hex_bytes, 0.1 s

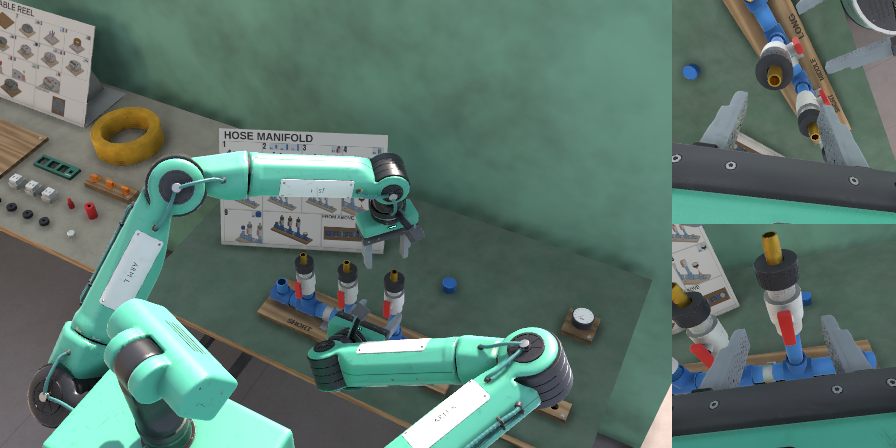R 31 1229 952, 45 34 82, 88 0 -48, 68. L 47 1133 1018, -2 100 0, -94 -1 -35, 66. Base. Camera 1443, -3 71 70, 100 5 0

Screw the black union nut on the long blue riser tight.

7FF80480180080080062282D7E681080C80166A66D800800800
